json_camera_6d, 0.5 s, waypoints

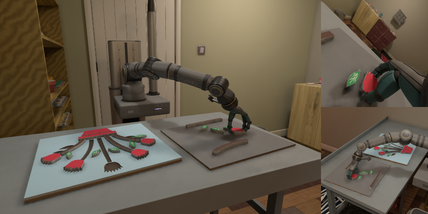R 327 93 852, 1 97 24, 97 -7 21, 54, tips 13 5 105, 18 72 105, 3 72 105. Base. Camera 329, -2 -97 -24
{"arm": {"position": [0.327, 0.093, 0.852], "rotation": [-0.223, -0.233, 0.947, 0.975, -0.066, 0.213], "gripper": 0.054, "thumb": [0.013, 0.005, 0.105], "index": [0.018, 0.072, 0.105], "middle": [0.003, 0.072, 0.105]}, "base": [0.000, 0.000, 0.000]}

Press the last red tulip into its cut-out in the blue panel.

{"arm": {"position": [0.327, 0.084, 0.850], "rotation": [-0.219, -0.233, 0.948, 0.976, -0.065, 0.209], "gripper": 0.048, "thumb": [0.013, 0.007, 0.105], "index": [0.018, 0.069, 0.105], "middle": [0.003, 0.069, 0.105]}, "base": [0.000, 0.000, 0.000]}
